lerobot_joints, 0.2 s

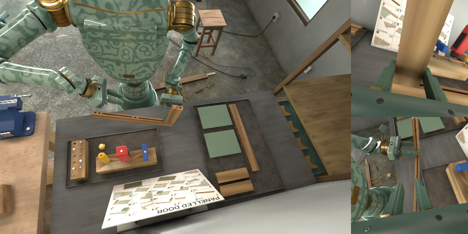R joints 87 45 -87 125 -95 57 -38, 347 -15 278, -9 70 -71, 99 13 0, 22. L joints -33 21 -16 125 95 24 90, 355 212 110, 99 -7 -14, -5 -99 14, 49. Torso joints 391. Base. Camera 747 124 961, -42 12 -90, 5 99 11
{"right_j1.pos": 86.9, "right_j2.pos": 44.5, "right_j3.pos": -86.6, "right_j4.pos": 125.1, "right_j5.pos": -94.8, "right_j6.pos": 57.2, "right_j7.pos": -38.5, "right_grip.pos": 20, "left_j1.pos": -32.9, "left_j2.pos": 20.6, "left_j3.pos": -16.2, "left_j4.pos": 125.3, "left_j5.pos": 95.0, "left_j6.pos": 23.5, "left_j7.pos": 89.7, "left_grip.pos": 45, "t1.pos": 391.3, "forward.pos": 0.0, "left.pos": 0.0, "turn_left.pos": 0.0}

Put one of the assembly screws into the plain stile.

{"right_j1.pos": 86.6, "right_j2.pos": 47.2, "right_j3.pos": -88.7, "right_j4.pos": 117.2, "right_j5.pos": -92.1, "right_j6.pos": 61.0, "right_j7.pos": -51.7, "right_grip.pos": 20, "left_j1.pos": -33.1, "left_j2.pos": 23.9, "left_j3.pos": -14.3, "left_j4.pos": 129.3, "left_j5.pos": 105.4, "left_j6.pos": 22.1, "left_j7.pos": 96.7, "left_grip.pos": 36, "t1.pos": 391.6, "forward.pos": 0.0, "left.pos": 0.0, "turn_left.pos": 0.0}
